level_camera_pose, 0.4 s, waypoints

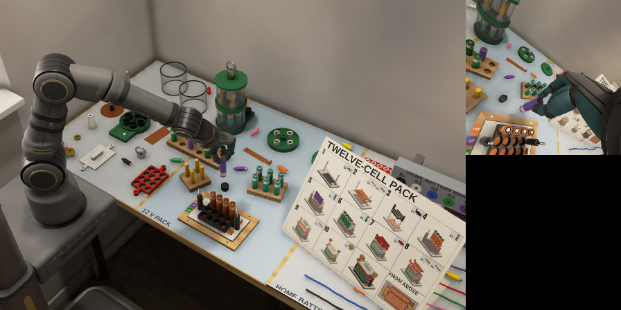R -23 1030 1057, 0 100 0, 85 0 52, 6, tips 13 26 105, 13 51 106, 6 37 52. Base. Camera 2029, 0 69 72, 100 0 0
R494757514500600500585500552006t500500500i500500500m500500500 B500500500

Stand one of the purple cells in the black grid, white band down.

R497761494501600500598499522000t501510497i501490497
